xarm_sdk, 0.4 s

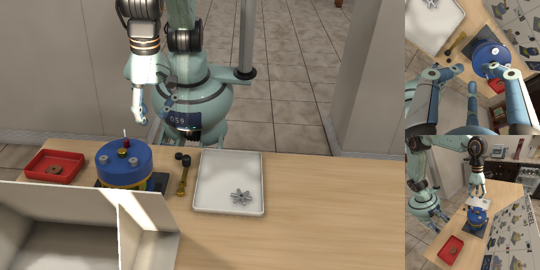R 526 67 226, 0 -1 -100, 37 -93 1, 38, tips 0 -27 146, 23 13 146, -24 13 146. Base. Camera 1197 334 661, -80 -18 -57, -22 98 0
arm.set_servo_cartesian([525.8, 67.2, 226.1, 179.3, 0.0, 21.5])
arm.set_gripper_position(225)
arm.move_thumb(0.0, -26.7, 146.3)
arm.move_index(23.0, 13.2, 146.1)
arm.move_middle(-23.6, 13.3, 146.4)
base.move(0.0, 0.0, 0.0)

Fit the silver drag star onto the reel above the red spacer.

arm.set_servo_cartesian([521.8, 151.8, 214.8, 179.8, 0.6, 72.7])
arm.set_gripper_position(228)
arm.move_thumb(0.0, -26.5, 146.3)
arm.move_index(23.4, 12.7, 146.2)
arm.move_middle(-23.7, 13.5, 146.3)
